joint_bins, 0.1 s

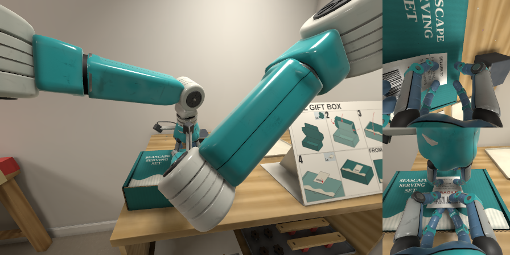R joints 87 14 -113 104 21 -88 -91, 472 -26 110, 86 0 -50, -36 -69 -62, 17, tips 0 -23 123, 16 0 121, 0 7 123, -9 0 122. L joints 80 5 -80 51 66 -70 -69, 564 -32 102, 32 -1 -95, 67 71 22, 43, tips 0 29 123, 28 0 123, 0 -28 123, -29 0 123. Torso joints 553. Base. Camera 168 -9 337, 93 -9 -35, -10 -100 0

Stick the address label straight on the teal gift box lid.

128 128 128 128 128 127 128 32 128 128 128 129 128 128 128 128 128 128 128 128 128 128 128 128 128 128 128 98 128 128 128 129 128 128 128 128 128 128 128 128 128 128 128 128
